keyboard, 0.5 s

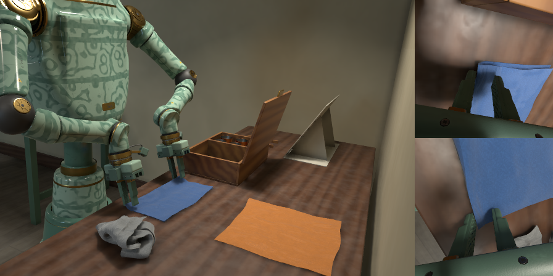R -199 493 975, 25 96 -15, 84 -29 -47, 24. L -73 489 1196, 25 95 -16, 84 -30 -46, 24. Base. Camera 516, 2 28 96, 100 -7 0

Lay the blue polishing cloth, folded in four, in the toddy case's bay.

R> a5 r29 w1 i1 z5 L> a10 r35 s8 q10 j2 z3
